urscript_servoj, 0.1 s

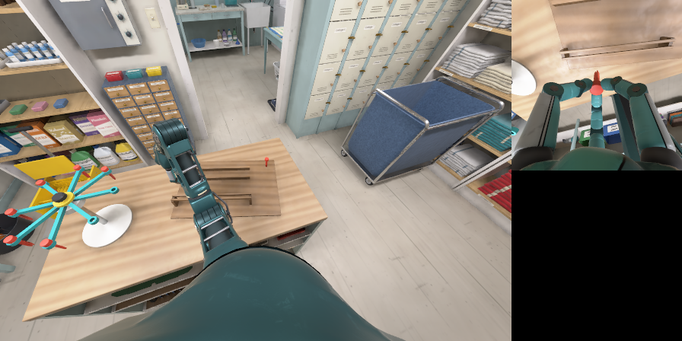R joints -34 42 106 17 -110 166, 465 297 1051, 0 -1 -100, -51 -86 0, 15, tips 0 -16 151, 14 8 151, -13 7 152. Torso joints 673. Base. Head 3 52. Camera 105 5 1561, 62 4 -79, 6 -100 0
servoj([-0.5989, 0.7338, 1.8556, 0.2897, -1.9281, 2.9002])
rq_move(230)
set_thumb([0.000, -0.016, 0.151])
set_index([0.014, 0.008, 0.151])
set_middle([-0.013, 0.007, 0.152])
set_torso([0.673])
set_base([0.000, 0.000, 0.0000])
set_head([0.0590, 0.9049])

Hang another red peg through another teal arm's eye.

servoj([-0.7265, 0.8149, 1.7898, 0.3120, -1.9434, 2.8913])
rq_move(229)
set_thumb([0.000, 0.009, 0.136])
set_index([-0.017, -0.010, 0.127])
set_middle([0.018, -0.011, 0.127])
set_head([0.0577, 0.9048])
